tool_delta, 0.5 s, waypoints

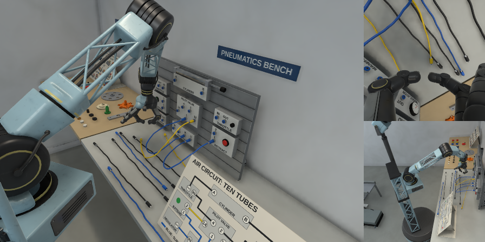R -164 637 1101, -4 100 2, -100 -4 3, 15, tips 0 -21 158, 30 125 157, 0 18 160, -30 124 158. Base. Camera 769, 3 49 87, 100 -5 0

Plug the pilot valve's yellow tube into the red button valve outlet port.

R490531543500503487499t500500500i500500500m500500500r500501499 B500500500
